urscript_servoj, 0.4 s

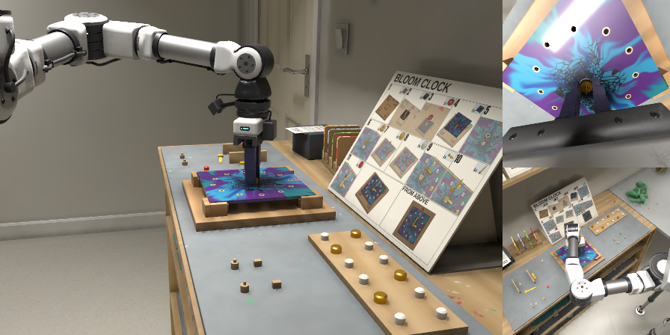R joints -43 100 95 109 82 82 -8, 706 -93 890, 0 1 -100, 84 54 0, 20. Torso joints 615. Base. Camera 42 -823 1182, 65 71 -27, 74 -67 0
servoj([-0.7457, 1.7532, 1.6552, 1.8991, 1.4254, 1.4396, -0.1326])
rq_move(209)
set_torso([0.615])
set_base([0.000, 0.000, 0.0000])

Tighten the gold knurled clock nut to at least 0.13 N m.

servoj([-0.7470, 1.7066, 1.6231, 1.8988, 1.4636, 1.4828, 0.8444])
rq_move(255)
set_base([0.000, 0.000, -0.0003])
